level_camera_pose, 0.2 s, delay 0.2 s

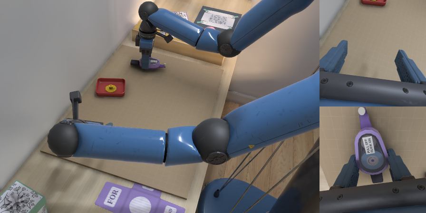R 1 767 1061, 1 100 0, -11 0 -99, 56. L -146 670 598, 8 64 76, 99 0 -11, 94. Base. Camera 1629, 5 69 72, 100 -7 0
R500692515501600500489500401056 L464667400508564576599500489094 B500500500

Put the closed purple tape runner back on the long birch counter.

R500695515501600500490500401076
